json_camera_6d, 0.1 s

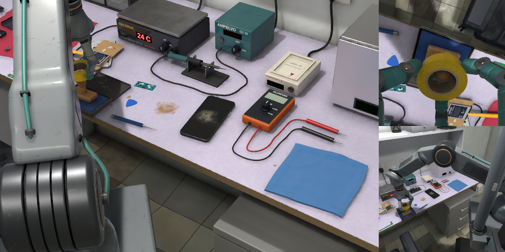R -251 -133 1393, 4 77 64, -70 -44 57, 55, tips 0 -35 146, 31 18 146, -31 17 146. Camera 874, -4 -77 -64
{"arm": {"position": [-0.251, -0.133, 1.393], "rotation": [-0.716, 0.465, -0.520, -0.697, -0.435, 0.570], "gripper": 0.055, "thumb": [0.000, -0.035, 0.146], "index": [0.031, 0.018, 0.146], "middle": [-0.031, 0.017, 0.146]}}

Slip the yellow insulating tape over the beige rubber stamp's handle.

{"arm": {"position": [-0.250, -0.108, 1.414], "rotation": [-0.717, 0.465, -0.519, -0.696, -0.437, 0.570], "gripper": 0.040, "thumb": [0.000, -0.024, 0.143], "index": [0.016, 0.008, 0.141], "middle": [-0.016, 0.009, 0.141]}}
